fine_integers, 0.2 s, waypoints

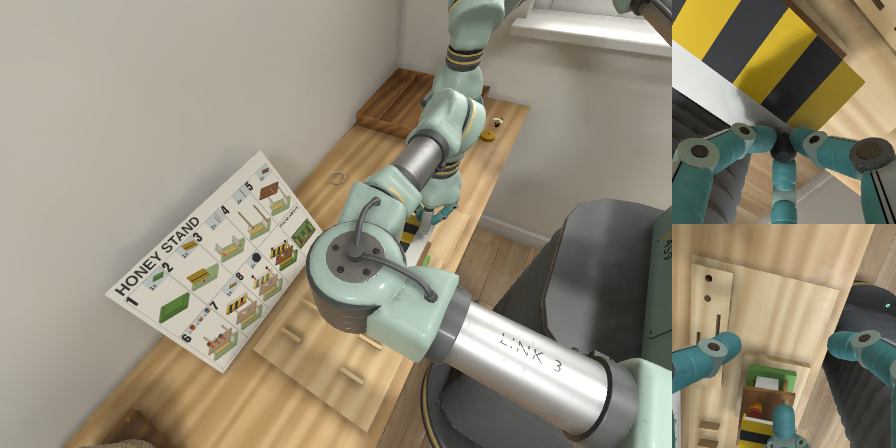R 465 -230 282, 0 0 -100, -96 28 0, 69, tips 0 -42 147, 37 22 146, -37 21 147. L 420 -46 204, 0 0 -100, 95 -31 0, 13, tips 0 14 146, 13 -8 146, -13 -7 146. Base. Camera 328 350 728, 39 -46 -80, -84 -54 -10
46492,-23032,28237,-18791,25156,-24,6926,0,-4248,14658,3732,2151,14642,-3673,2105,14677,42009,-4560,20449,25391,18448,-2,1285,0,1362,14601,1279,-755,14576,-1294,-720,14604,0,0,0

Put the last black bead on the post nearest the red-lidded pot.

46506,-23010,28235,-18791,25155,-26,6991,0,-4275,14662,3759,2180,14646,-3739,2126,14654,41598,-4602,20374,25388,18453,-7,0,0,1062,14401,879,-555,14376,-894,-520,14404,-1,0,2
